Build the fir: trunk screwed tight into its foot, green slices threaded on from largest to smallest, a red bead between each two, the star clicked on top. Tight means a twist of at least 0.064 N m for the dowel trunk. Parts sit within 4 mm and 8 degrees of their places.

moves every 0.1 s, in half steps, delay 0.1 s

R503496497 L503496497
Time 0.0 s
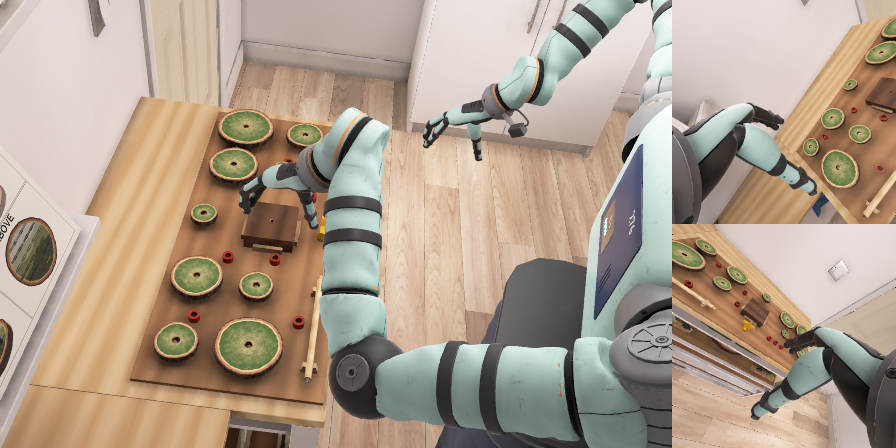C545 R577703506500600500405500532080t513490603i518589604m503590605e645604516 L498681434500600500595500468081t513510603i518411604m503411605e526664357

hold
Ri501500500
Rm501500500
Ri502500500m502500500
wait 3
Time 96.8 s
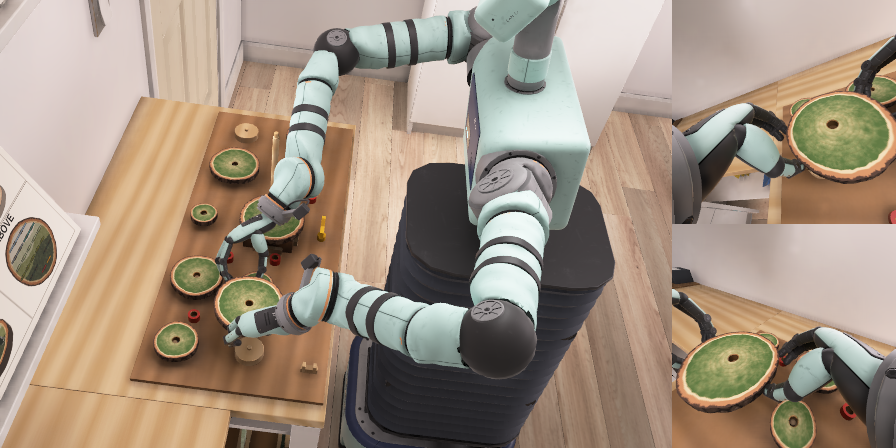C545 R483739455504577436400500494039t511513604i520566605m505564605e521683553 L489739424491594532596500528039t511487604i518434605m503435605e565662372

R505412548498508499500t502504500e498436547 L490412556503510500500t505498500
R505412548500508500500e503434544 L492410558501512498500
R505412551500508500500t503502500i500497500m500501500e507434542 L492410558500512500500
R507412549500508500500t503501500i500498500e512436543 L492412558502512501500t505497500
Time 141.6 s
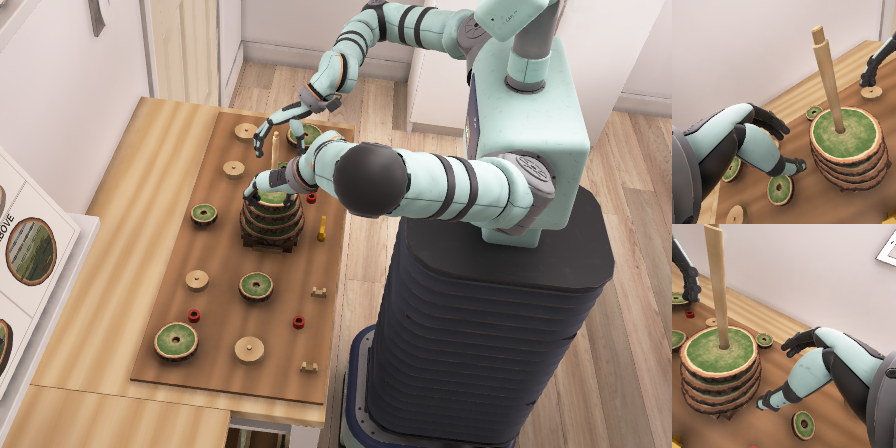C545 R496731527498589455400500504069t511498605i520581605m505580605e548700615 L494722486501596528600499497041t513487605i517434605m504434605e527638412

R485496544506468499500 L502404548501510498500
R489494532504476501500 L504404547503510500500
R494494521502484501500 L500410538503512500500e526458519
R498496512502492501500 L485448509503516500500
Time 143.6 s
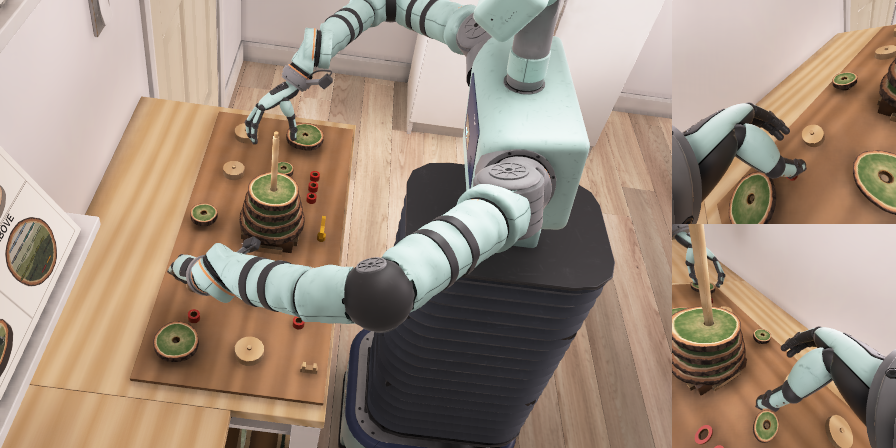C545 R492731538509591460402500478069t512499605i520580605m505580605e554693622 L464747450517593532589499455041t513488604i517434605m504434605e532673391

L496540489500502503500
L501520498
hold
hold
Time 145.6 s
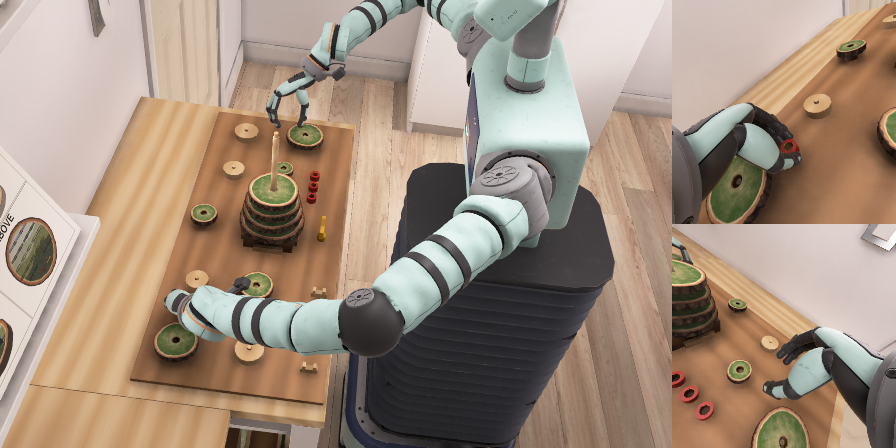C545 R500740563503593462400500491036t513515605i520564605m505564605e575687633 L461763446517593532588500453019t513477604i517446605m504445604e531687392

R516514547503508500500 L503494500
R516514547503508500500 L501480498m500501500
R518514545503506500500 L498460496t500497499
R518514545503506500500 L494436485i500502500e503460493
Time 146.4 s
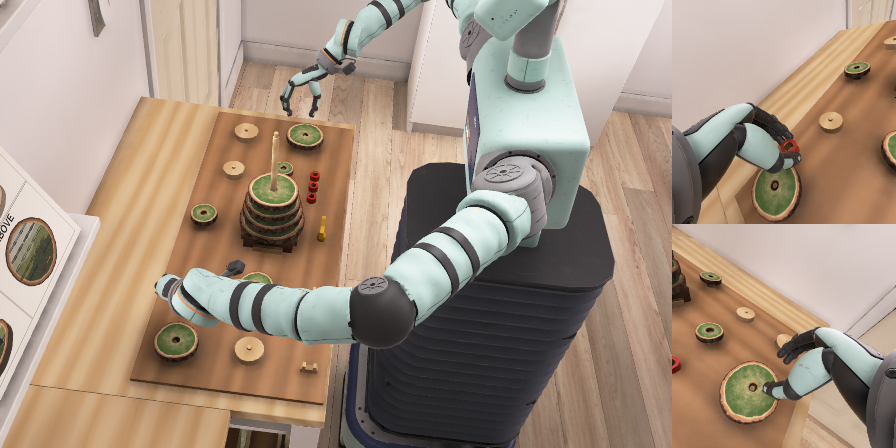C545 R507747584499594465400500501037t513514605i520565605m505565605e588678637 L459745442517593532588500453018t513477604i518447605m504446605e533676389

R514518534503506500500 L526420547i500501500
R510516523 L537428569500502500500t501500500e503444505
R505516509 L542434575
R503518503 L542438575
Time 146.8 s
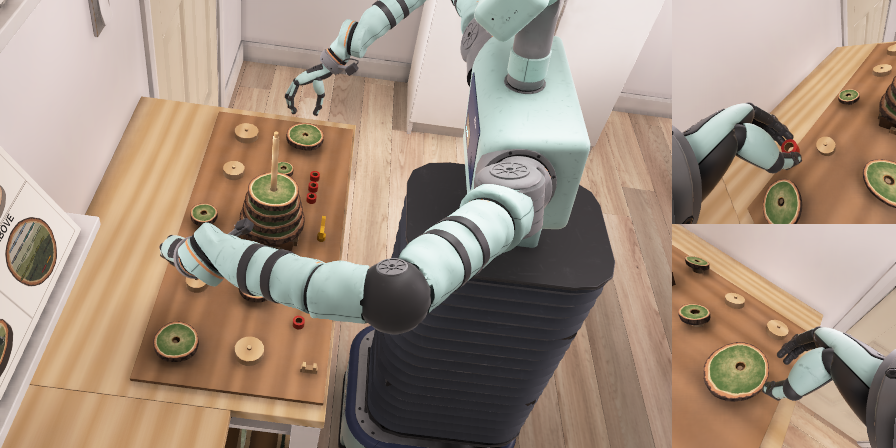C545 R509751591498594466400500505037t513514605i520565605m505565605e591677637 L463727450517593531588500452019t513477604i518447606m504446605e536664388

R502516501 L542440575
L541438577501502498500
R501500498 L542438578
L544440576e491452531
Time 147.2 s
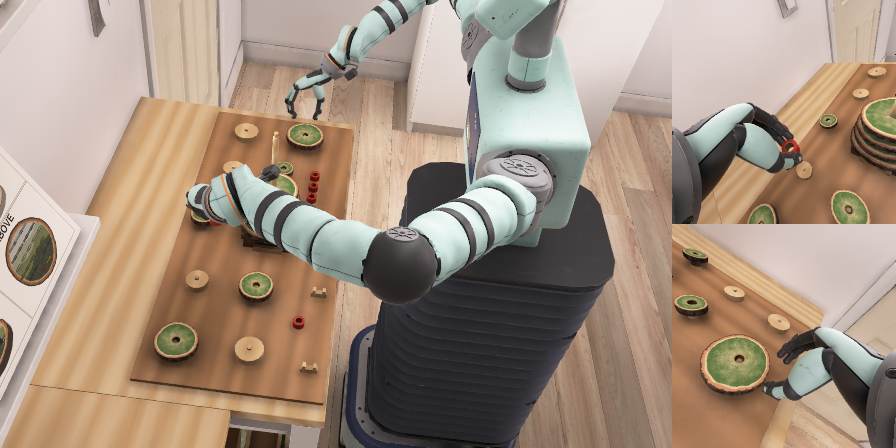C545 R509755591499594466400500505037t513514605i520565605m505565605e590680637 L472714467517593531587500452019t513478604i518447606m504446605e535654391

L544440576500502500500e488452537
R503496500 L544438576
L542440575
L538456567
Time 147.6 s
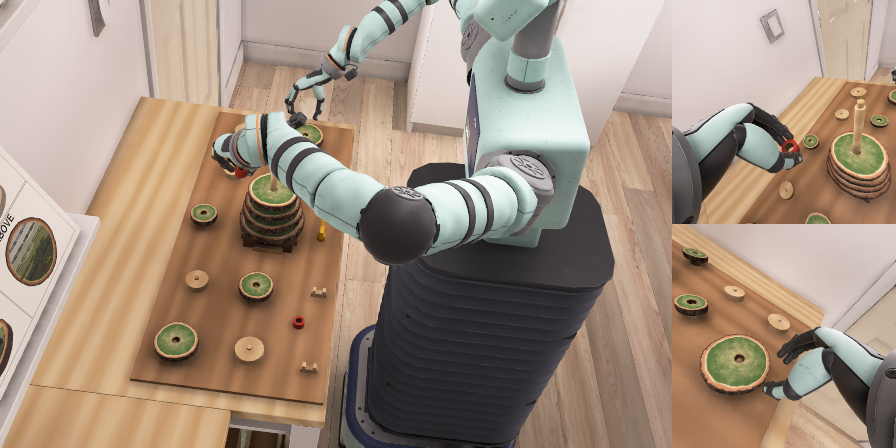C545 R509755591498594466400500505037t513514605i520565605m505565605e590680637 L481701484517594531587500451019t513478604i518447606m504446605e534644398

L534472556501502498500
L526484541
L517492529t499500500
L513496518
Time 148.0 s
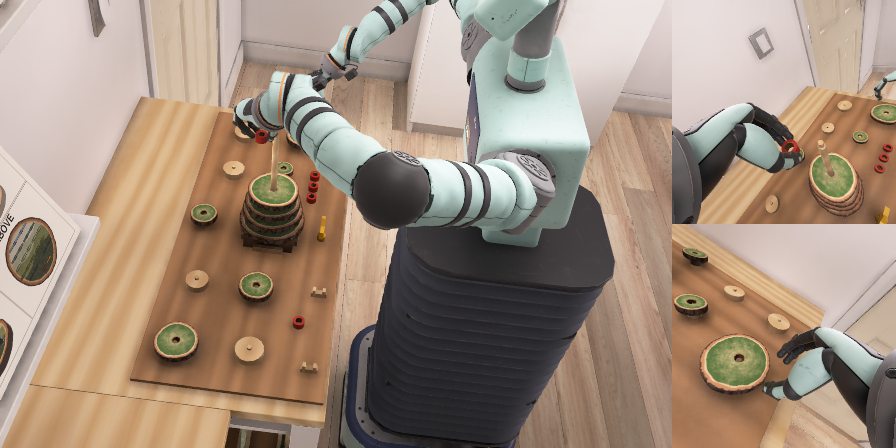C545 R509755591498594466400500505037t513514605i520565605m505565605e590680637 L487694496518593531587500450019t513478604i518447606m504446605e531638406

R503496497 L510498510
L508498506t500499500
L505498504
hold
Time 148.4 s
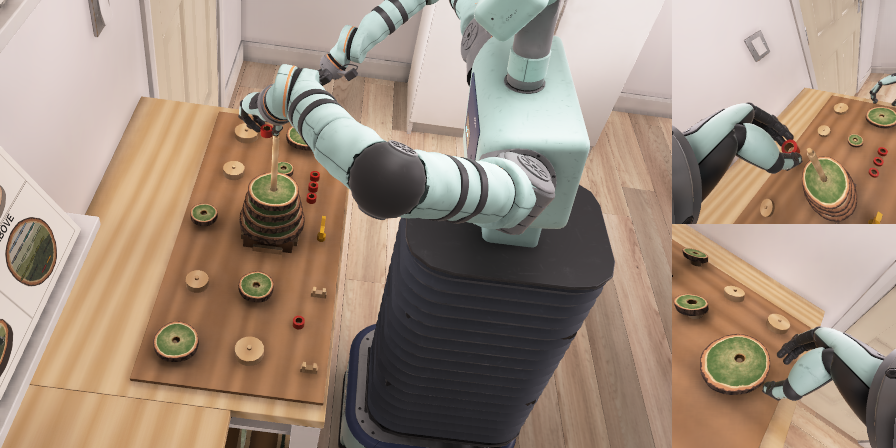C545 R509755591498594466400500505037t513514605i520565605m505565605e590680637 L490694501518593531587500450019t513478604i518447605m504446605e530637408

hold
hold
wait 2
L504498495
R501496498 L503498493
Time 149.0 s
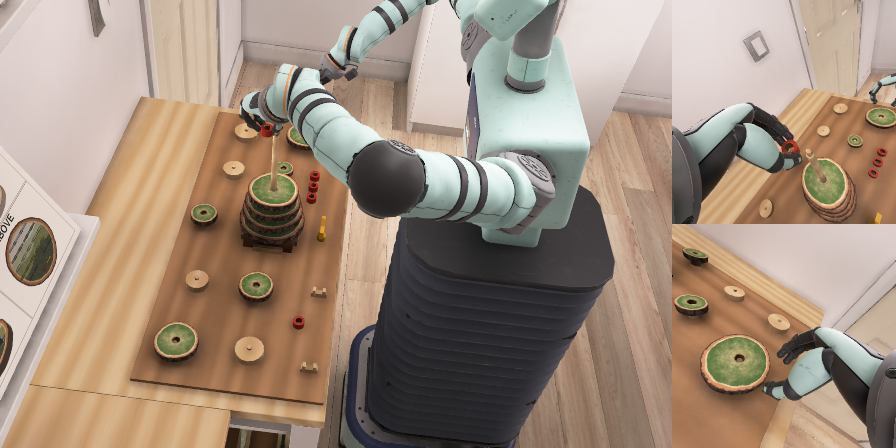C545 R509755591498594466400500505037t513514605i520565605m505565605e590680637 L490694501518593531587500450019t513478605i518447605m504446605e530637408

hold
hold
L509498505
L516498513498500499500
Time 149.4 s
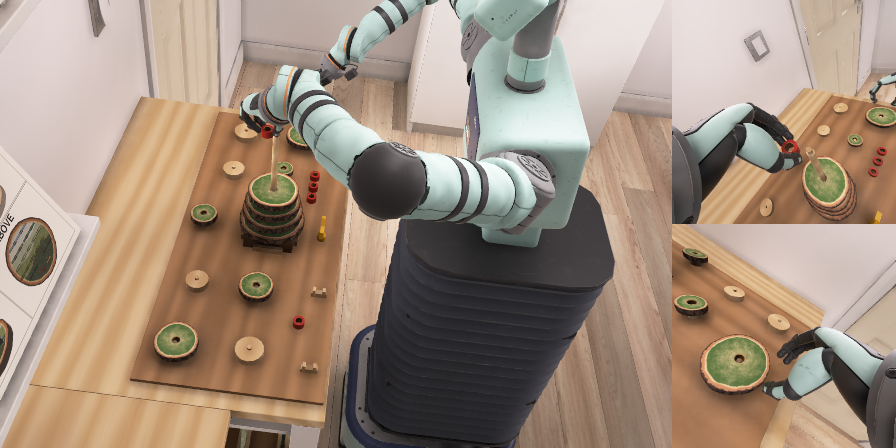C545 R509755591499594466400500505037t513514605i520565605m505565605e590680637 L490694500518593531587500450019t513478605i518447605m504446605e530637408

L519498515497500497500
L518500512
L512502507
L507504501
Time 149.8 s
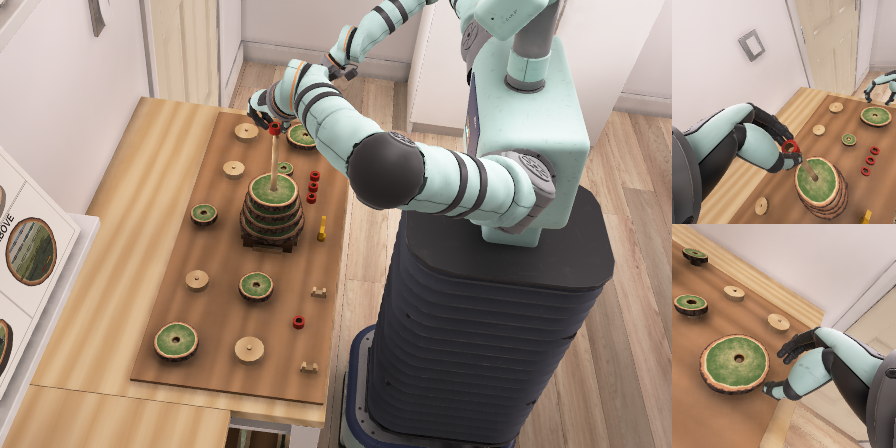C545 R509755591498594466400500505037t513514605i520565605m505565605e590680637 L493695504519594530587498450019t513478605i518447605m504446605e530635410

R501496496 L504508498
L503514497
L503522497
L501528498
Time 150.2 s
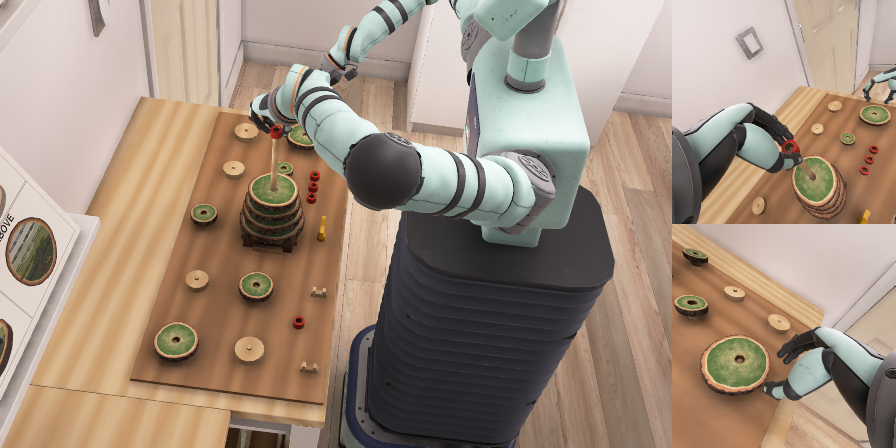C545 R509755591498594466400500505037t513514605i520565605m505565605e590680637 L494698504519594530587498450019t513478605i518447605m504446605e529636411

L501536498e488510508
L504546498
L504562498
L501574498
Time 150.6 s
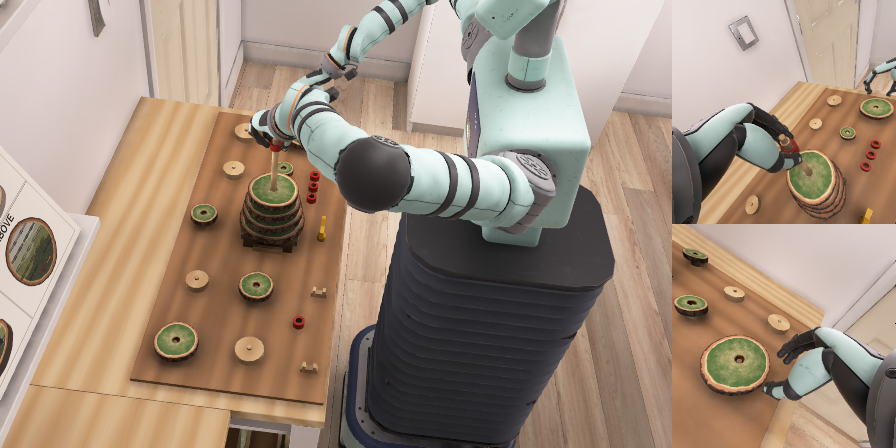C545 R509755591498594466400500505037t513514605i520565605m505565605e590680637 L494708504519594530587498450019t513478605i518447605m504446605e526639412

L500580497500500500500
L501578496
L503564497
L503546497
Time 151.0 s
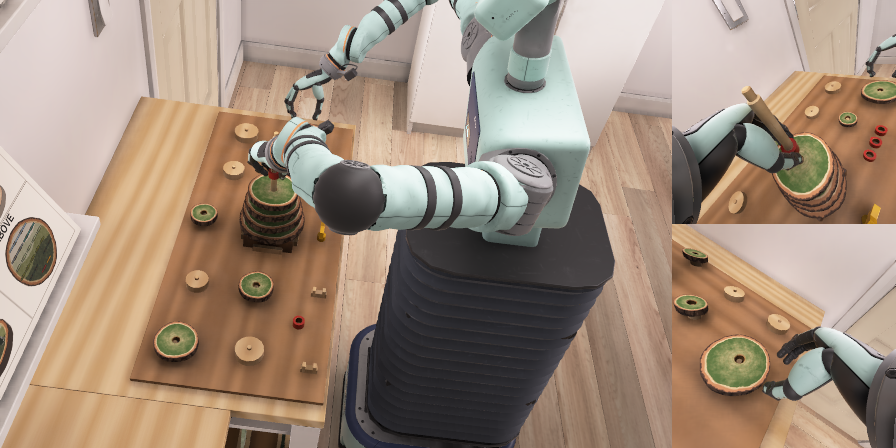C545 R509755591499594466400500505037t513514605i520565605m505565605e590680637 L494725504520594529587497450019t513478605i518447605m504446605e520650413

L504528498
L503514497
L501504498
L501500498
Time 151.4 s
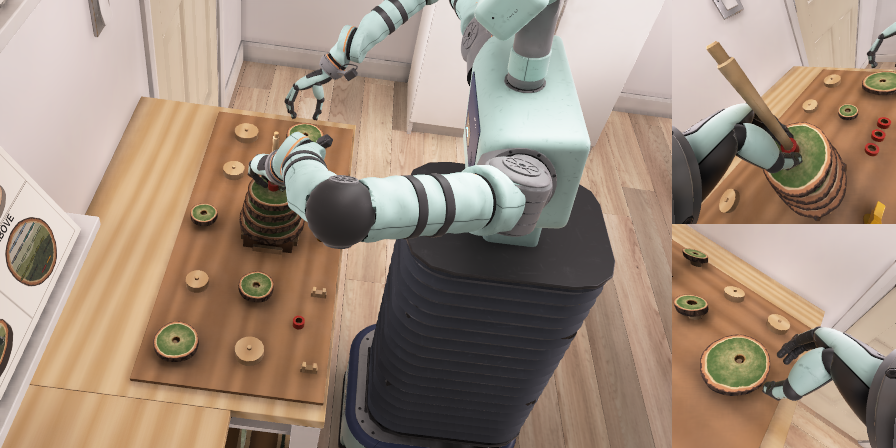C545 R509755591498594466400500505037t513514605i520565605m505565605e590680637 L494731504520594529587498450019t513478605i518447606m504446605e518657413

Lm500499501
hold
Li500500499
R504496498500504500500 L503496497t500499500i500500499m500500499
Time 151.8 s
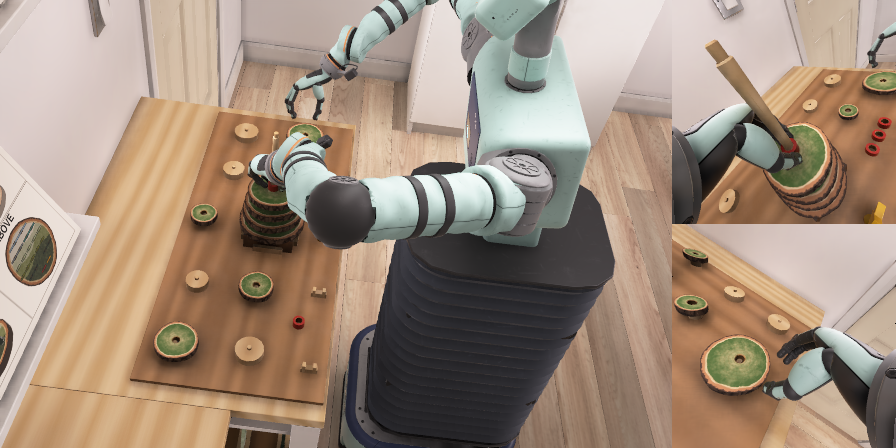C545 R509755591498594466400500505037t513514605i520565605m505565605e590680637 L494731504519594529587498450019t513478605i518447606m504446605e518657413

R504496498500506500500 L501494496t500501500i500499500
R504498498500506500500 L494490485t500502500i500499501m500499500
R507498498500508500500 L486482473t500503500i500498501m500498500
R508496496502510501500 L480466464500498500500t500503500i500498500m500496500
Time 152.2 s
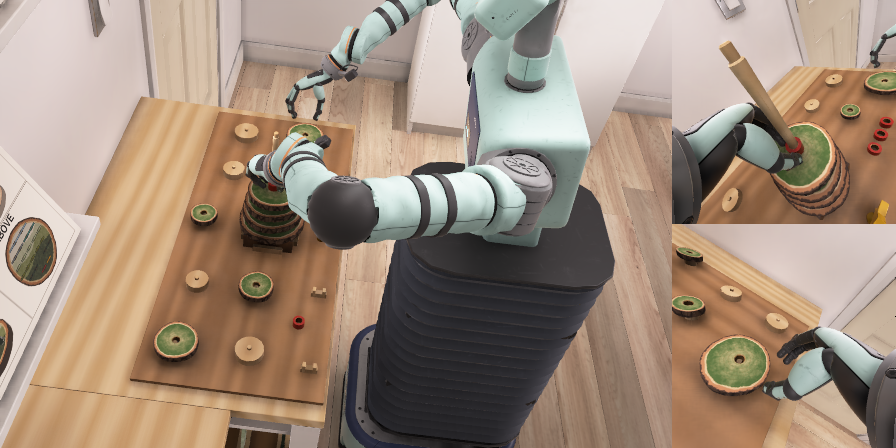C545 R509755591497594466400500509037t513514605i520565605m505565605e591680637 L492730502520594529587498450021t513479605i518445606m504446604e519656412

R511496496500514500500 L479446462t500506500i500491500m500492501e525452484
R510496498500516500500 L494422485503496500500t500506500i500491500m500491501e528438494
R510498498500516500500 L511400509504492498500t500504500
R510498498500516500500 L518392519503492500500
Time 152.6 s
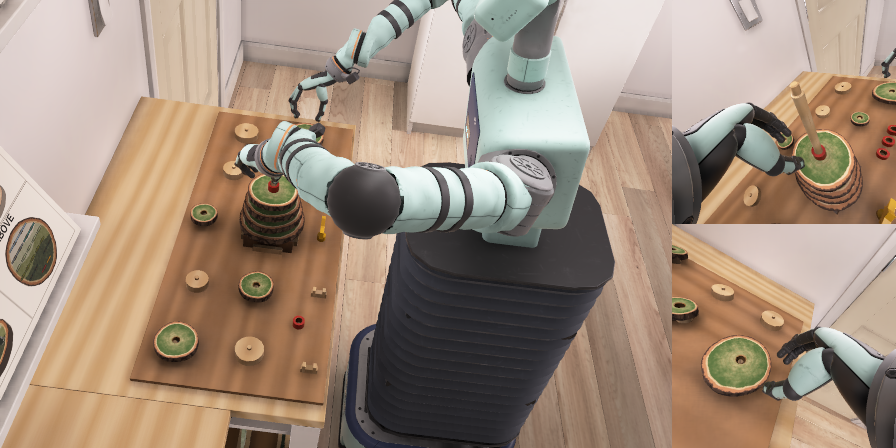C545 R511755591493594466402500520037t513514605i520565605m505565605e593682637 L489716497519593532588498453035t513485605i518437606m504438605e525646409

R511498499500516500500 L520394524503492500500
R510496498500516500500 L521404535504490498500
R508496496502516501500 L524426547506490499500
R507498498502512501500 L521482563506490499500e489472558
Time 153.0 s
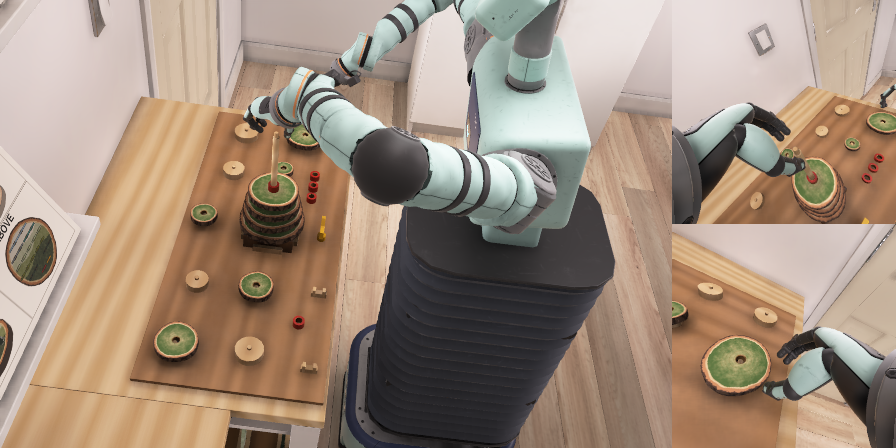C545 R513755591489594467405500532037t513514605i520565605m505565605e595684637 L494695504517592536591499459038t513486605i518436606m504436605e531634411

R504496498500508500500 L519538575504490498500e464498576
R503498500500506500500 L518566576504490498500e450526581
R504498498500506500500 L518576573506492499500e447546578
L519578572507492501500
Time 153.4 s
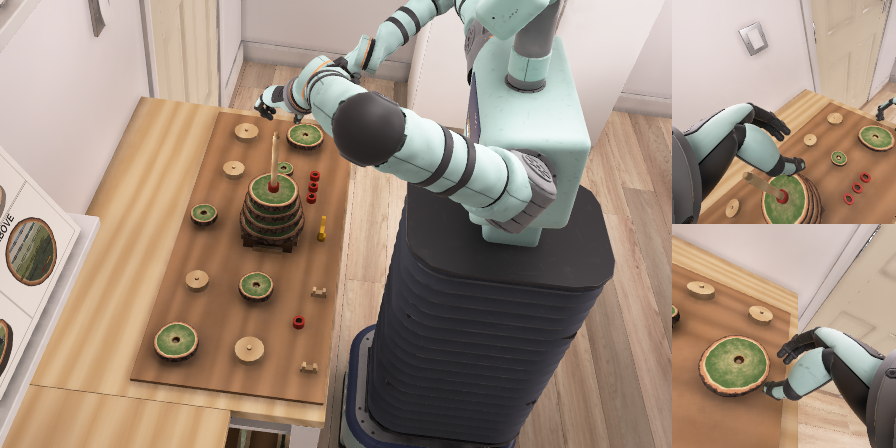C545 R513755591487594469407500538037t513514605i520565605m505565605e596686637 L497701519515591539594499466038t513486605i518436606m504435605e525632426

L519576572507492501500
L519576572506492499500
L521576573504492501500
R503496500 L519578575504490501500e481576587
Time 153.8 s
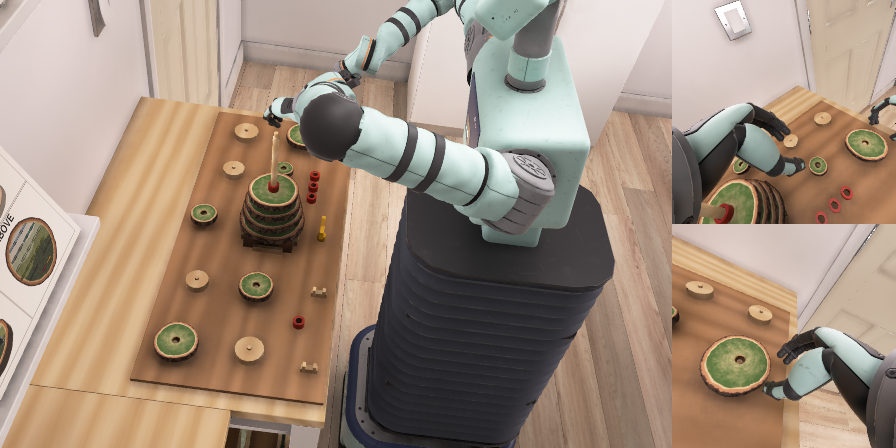C545 R513755591487594469408500539037t513514605i520565605m505565605e596686637 L501721537513589543596499472038t513486605i518436606m504435605e515646443

L518578573506490499500e491576585
L519576572507492501500
L518576571506492502500
L517576565504492501500e509610559
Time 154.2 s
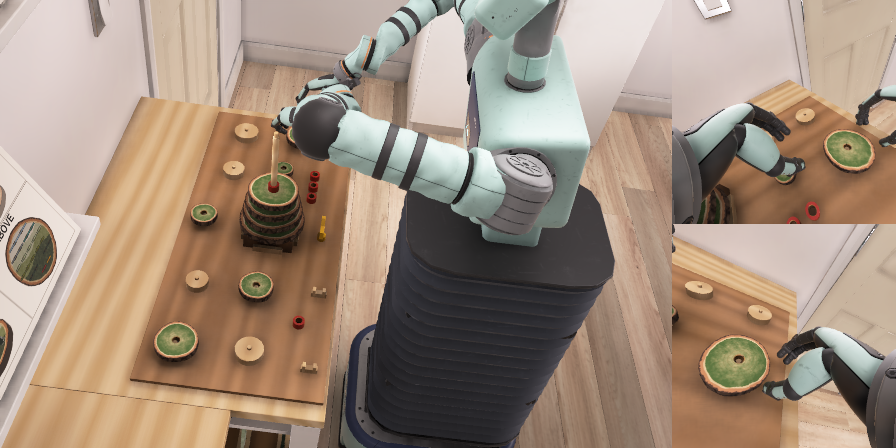C545 R513755591487594468408500539037t513514605i520565605m505565605e596686637 L504738554511588547598500478038t513486605i518436606m504435605e512662462

L516572557504494501500e513626538
L511562534504496501500e515610517
L506546512e513580503
L503524500e508544499
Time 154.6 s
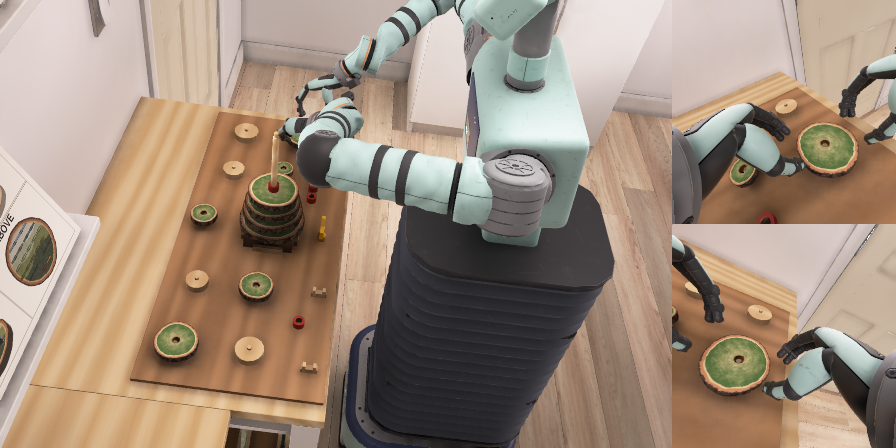C545 R513755591487594468408500539037t513514605i520565605m505565605e596686637 L507753565509587549598499482038t513486605i518436606m504435605e515685471

Le504518498
L501500498
hold
R501500498 L501500498
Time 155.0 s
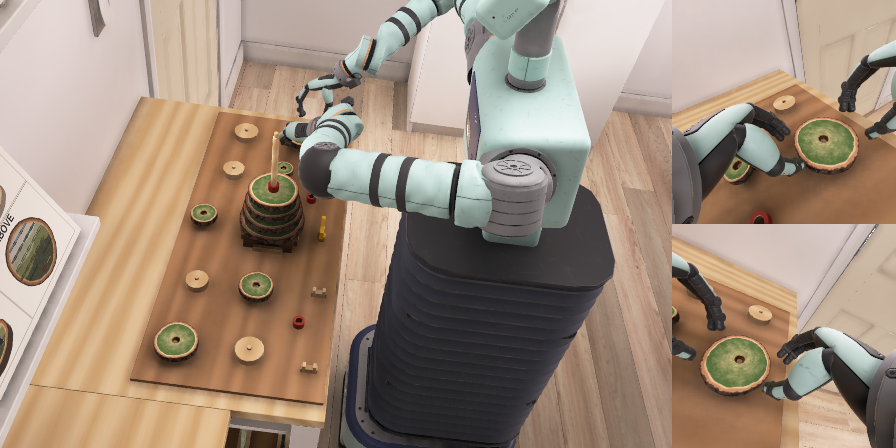C545 R514755591487594468408500539037t513514605i520565605m505565605e596686637 L507755565509587549598500482038t513486605i518436606m504435605e516691471

R501510496 L500510497
R502520494 L501520498
R502520494 L503518500
R501514493 L504514501
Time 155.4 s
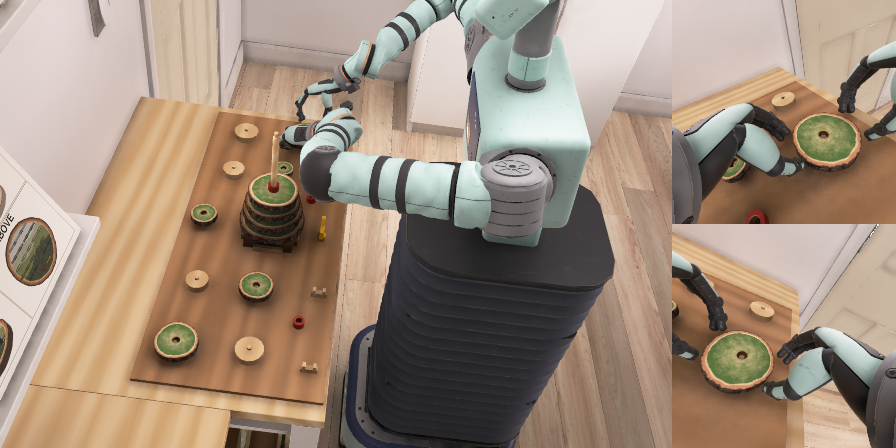C545 R513758590487594468408500539037t513514605i520565605m505565605e596689637 L507759565509587549598500482038t513486605i518436606m504435605e517693471

R500506490 L505506504
R499498489 L504498508
R500496490 L502496507
R500496490 L503496505
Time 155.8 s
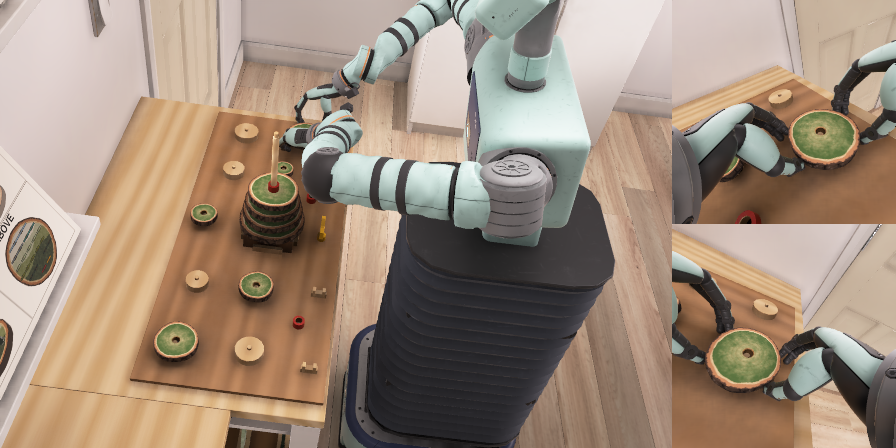C545 R513760589487594469408500539038t512514605i519565605m505565605e596693636 L507760567509587549598500482038t512486605i517435606m504435605e518695472

Ri501499500 Li501500499
R501490493 L504492501t502500500
R499476492t503500500i502498500 L504476498t503500500
R497458485i502497500 L502458491500498500500t504500500i501501500e488470496
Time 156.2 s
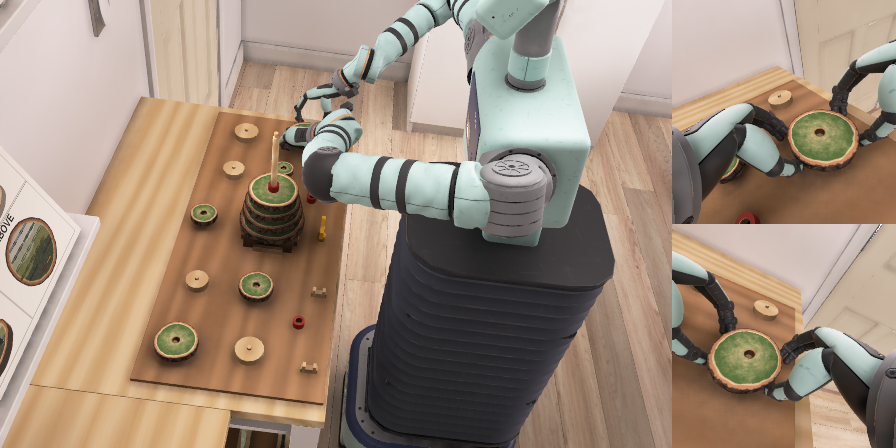C545 R513760588487594469408500539039t510514604i519566605m505565605e595693636 L507760567509587549598500482038t510486604i517435605m504435605e518695472

R489440466500498500500t504501500 L494440472500496500500e480454476
R480426445500496500500t505501500 L486426450501496498500e474448453
R477418433500494500500 L482420439501496498500t505499500e475442441
R475418429497492500500i500497500 L480420435500496500500e479440440
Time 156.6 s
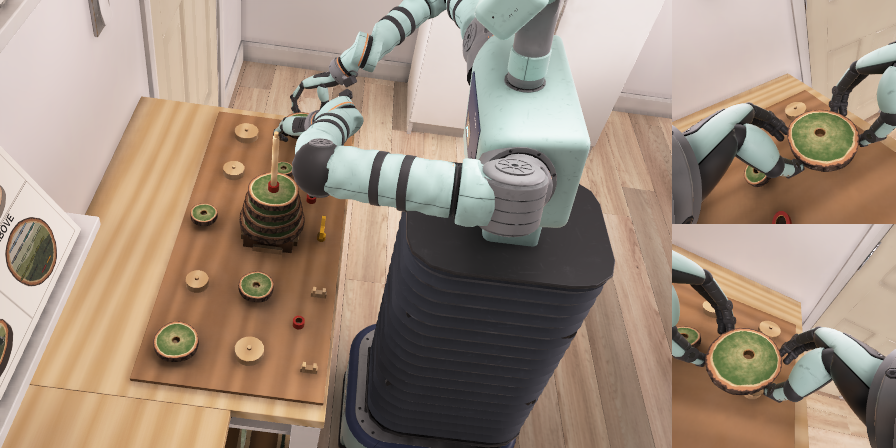C545 R510746581487594469407500538039t511513604i521566605m505565605e591689636 L504746559507587549599500485039t511487604i518435605m504435605e514686466

R474416430t505502500 L481416438500496500500t505499500i501502500e485438439
R474416430500494500500t505502500 L481416438500494500500t506499500e491438438
R475416429500492500500t506502500 L482416437500494500500e496436438
R475418429i500496500 L482418437498496499500e502438434
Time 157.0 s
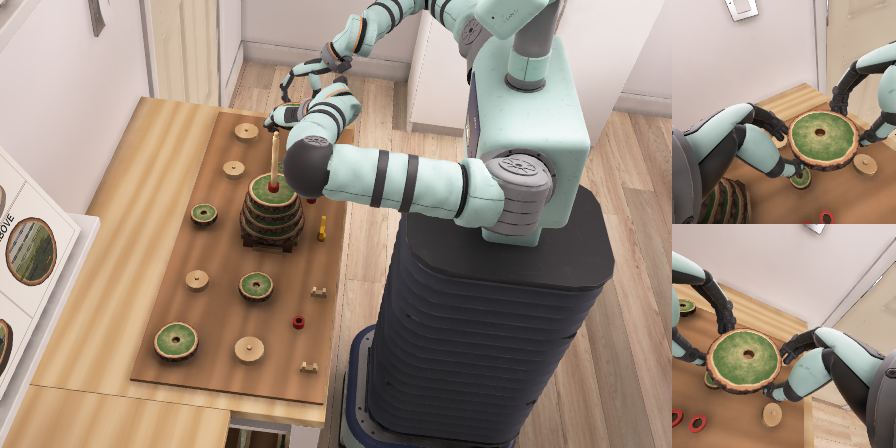C545 R503728567488594468406500534039t511513604i520565605m505565605e577689634 L499729545505587550599501489039t511487604i518435605m504435605e510672451

R475416429500494500500t506503500 L482418437498496499500e507442434
R475414429500492500500 L480416435501494498500t506498501i501502501e514440434
R475416429497494500500t507503500 L482416437501494498500
R477418427497494500500 L482418437500496500500
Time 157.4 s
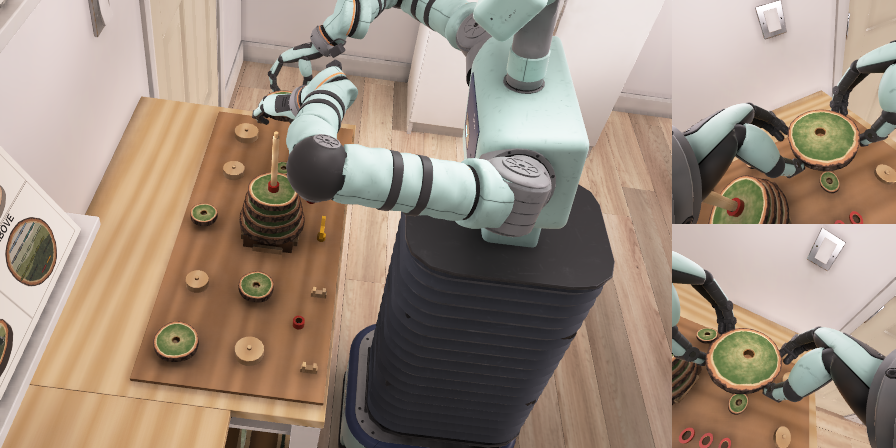C545 R498711553490594468404500530039t512513604i520565606m505565605e559686627 L494711530503586550600500493039t512487604i518435606m504435605e512659436

R475424423500494500500t507504500 L478424431500496500500i500503500
R471434418500494500500 L478434428500494500500t507498500
R473458419499494502500 L477458430500494500500
R475482426499496502500t507504500i501495499 L480482435500496500500i501503499
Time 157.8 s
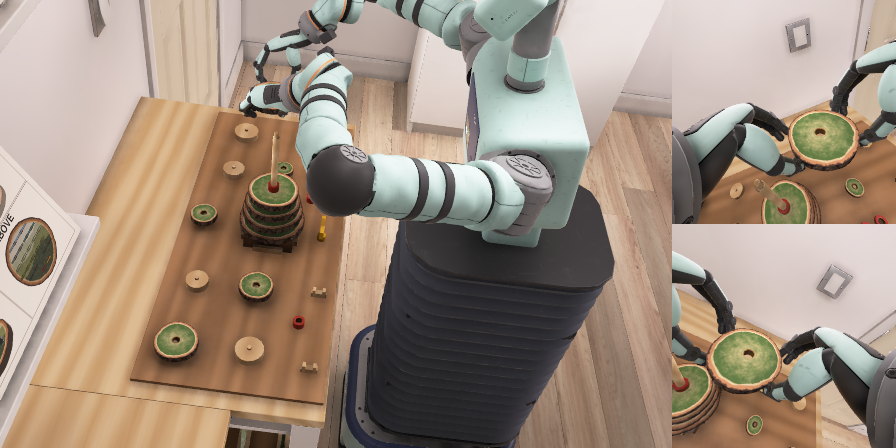C545 R491696537492594468403500525039t512513604i520565606m505565605e542677615 L488697515501586550600500497038t512486605i518435606m504435605e518650420

R481492441 L485492452
R488494457499498502500t508504500 L491496467498498499500t507498499
R493496471 L495496481
R496498479497498500500 L499498489500498500500
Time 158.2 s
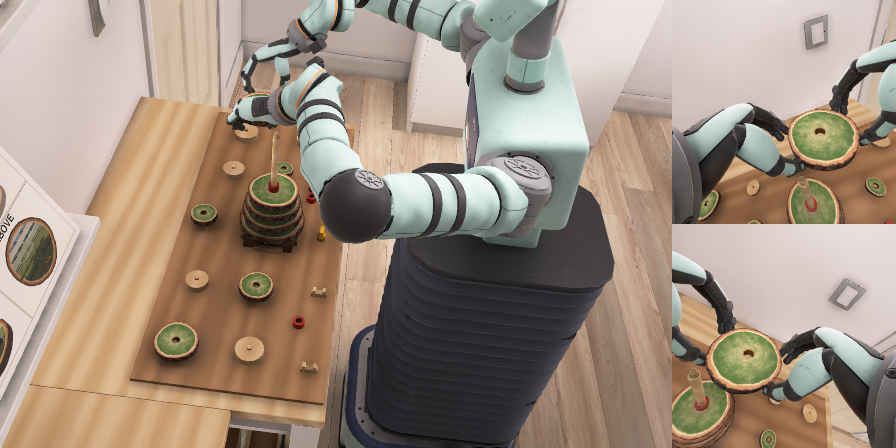C545 R487695526492594468403500524039t512513604i520565605m505565605e534676604 L485696504501587550600500499039t512486604i518435605m504435605e523650410

R500498484t508505500 L501498496t508498500
R502498488 L501498498
Lt508497500
hold
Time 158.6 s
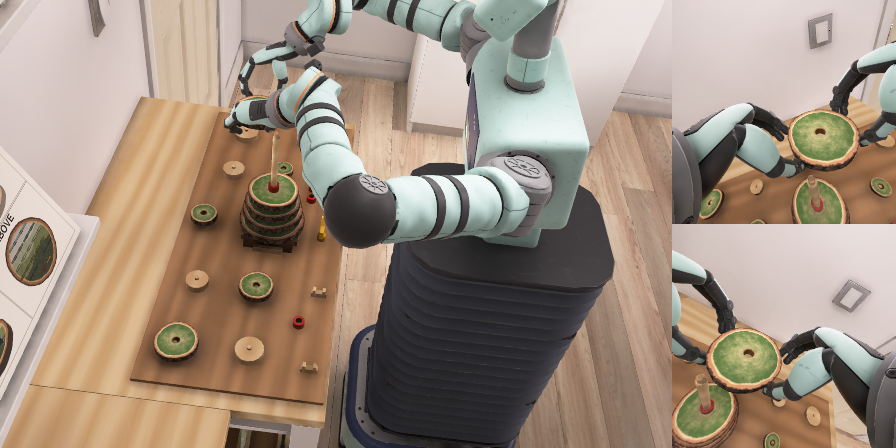C545 R486695524492594467403500523039t512513605i520565605m505565605e532676602 L484696502500587550600500500039t512487604i518435605m504435605e524650407

Ri500494499 Lt508497500i500504500
hold
R505498491t508505499 L506498502
R518498478 L520498488
R533496465i500494500 L534498474t509496500
R537496460 L538498472
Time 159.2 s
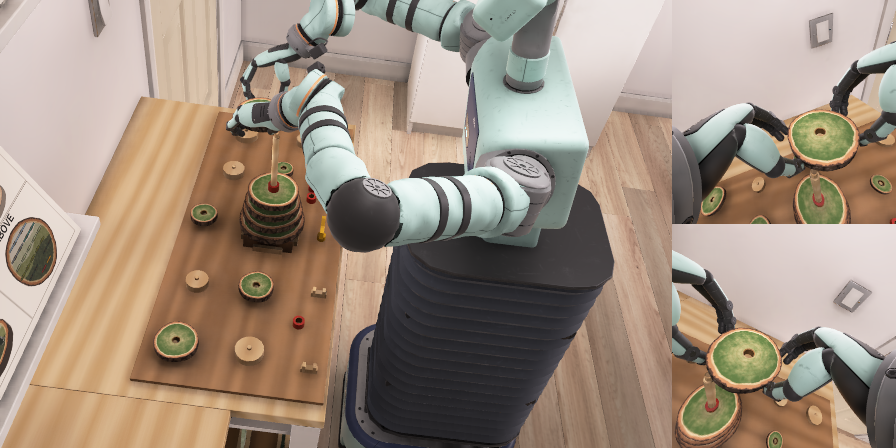C545 R488696522492594467403500523038t512514604i520565605m505565605e532676601 L486696499500587550600500500039t512487604i518435605m504435605e525650406

R533496465500500500500 L533498475
R527500473 L527500483i501504499
R518504481t508505500i500493499 L520502491
R511506486 L513504497t509496501
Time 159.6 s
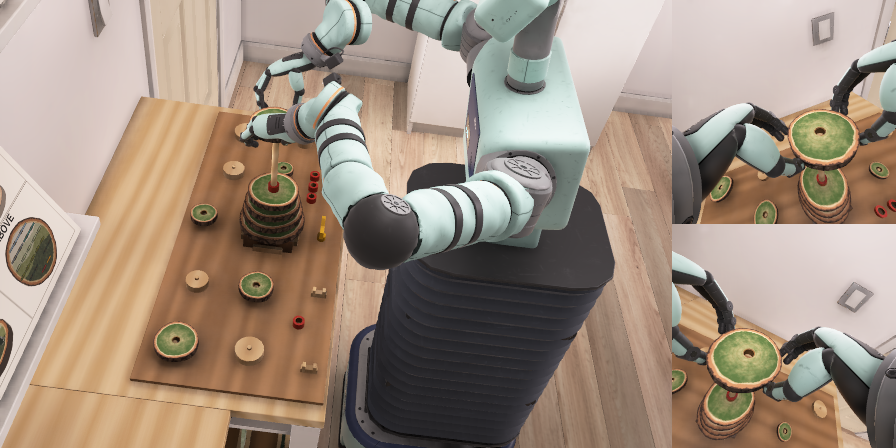C545 R494696516492594467403500523038t512514604i520566606m505565605e530672597 L492696493500587550600500500038t512486604i518435605m504435605e530650399

R508506491t509505500i500492499 L509506502
R505510494e497520495 L506512505
R504516495 L505518507t509496500
R504522495t509506500 L503522505
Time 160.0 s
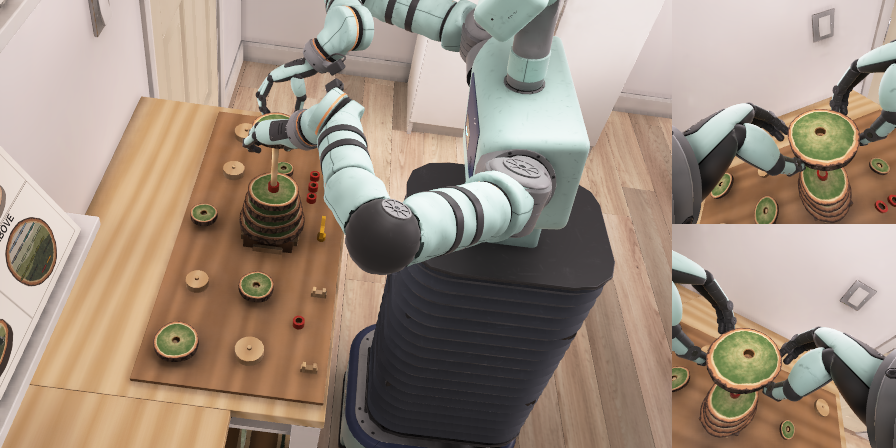C545 R495698515492594467403500523038t512514604i520565605m505565605e529674596 L493698493500587550600500500039t512486605i518435605m504435605e530650398

R504528495 L503526505t509496499i500505500
R504534495 L505534507e487518507
R504542495 L505542507e484524510
R504558495e501524496 L503556505e482534509
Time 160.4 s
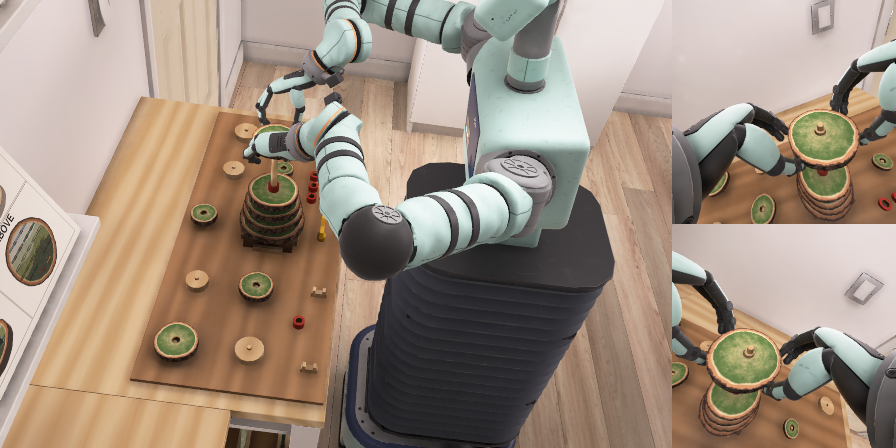C545 R495705515492594467403500523038t512514605i520565605m505565605e529679597 L493705493500587550600500500038t512486605i518435605m504435605e529654398

R502570494t509506499i500492499e507560498 L503570505
R502572494 L505574507
R504572495 L505572507t510495499
R504560495 L503558505
